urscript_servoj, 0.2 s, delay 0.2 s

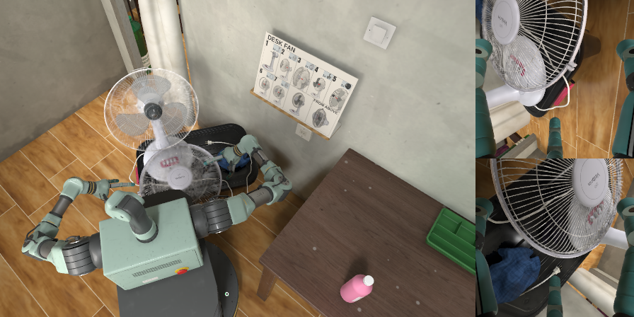R joints 26 56 -31 85 120 -83 -1, 479 -333 537, 18 61 -78, 83 34 45, 142, tips 0 -82 147, 71 41 146, -71 41 147. L joints 36 44 -48 90 111 -74 7, 486 163 521, 8 -68 -73, -78 42 -47, 142, tips 0 82 146, 72 -41 147, -71 -41 147. Torso joints 112. Base. Camera -382 -155 1949, 52 -17 -84, -31 -95 0
servoj([0.4561, 0.9746, -0.5453, 1.4802, 2.0887, -1.4426, -0.0157]) # right
rq_move(0) # right
set_thumb([0.000, -0.082, 0.147]) # right
set_index([0.071, 0.041, 0.146]) # right
set_middle([-0.071, 0.041, 0.147]) # right
servoj([0.6244, 0.7619, -0.8436, 1.5731, 1.9365, -1.2963, 0.1184]) # left
rq_move(0) # left
set_thumb([0.000, 0.082, 0.146]) # left
set_index([0.072, -0.041, 0.147]) # left
set_middle([-0.071, -0.041, 0.147]) # left
set_torso([0.112])
set_base([0.000, 0.000, 0.0000])

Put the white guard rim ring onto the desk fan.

servoj([0.5183, 0.8198, -0.5646, 1.1956, 2.0500, -1.4778, -0.1956]) # right
set_index([0.072, 0.041, 0.146]) # right
set_middle([-0.070, 0.041, 0.146]) # right
servoj([0.6464, 0.5743, -0.8705, 1.3534, 1.8423, -1.2508, 0.0452]) # left
